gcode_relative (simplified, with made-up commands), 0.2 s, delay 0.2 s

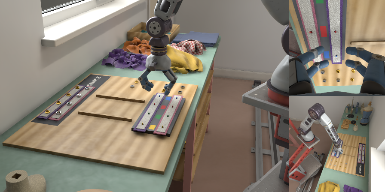R 424 -456 65, 0 0 -100, 48 -88 0, 51, tips 19 -38 140, 18 29 131, -18 29 131, -18 -29 131. Base. Camera 1322 362 581, -65 -64 -41, -71 71 0

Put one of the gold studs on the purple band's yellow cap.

G91 G1 X-15.1 Y-8.6 Z0.1 A0.0 B0.0 C0.0 S30.5
M100 (thumb) 0.0 3.1 0.4
M100 (index) 0.0 -2.0 0.6
M100 (middle) 0.0 -3.3 0.4
M100 (ring) 0.0 1.9 0.6
